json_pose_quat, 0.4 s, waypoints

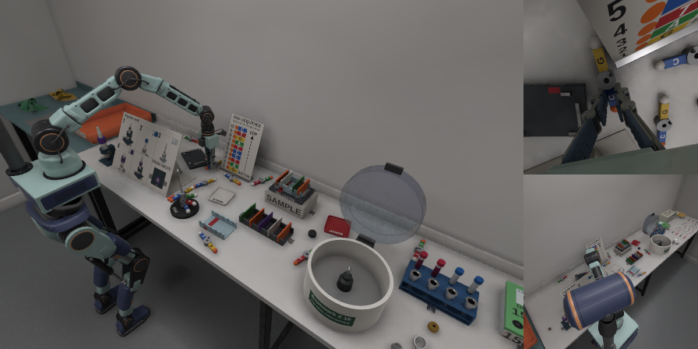R 584 -256 854, 0 0 -100, -19 -98 0, 14. Base. Camera -270 -1189 1687, 66 47 -58, 59 -81 2
{"arm": {"position": [0.584, -0.256, 0.854], "rotation": [0.000, -0.996, 0.093, -0.001], "gripper": 0.014}, "base": [0.000, 0.000, 0.000]}

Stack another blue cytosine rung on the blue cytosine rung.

{"arm": {"position": [0.579, -0.212, 1.009], "rotation": [-0.001, -0.998, 0.068, 0.002], "gripper": 0.007}}
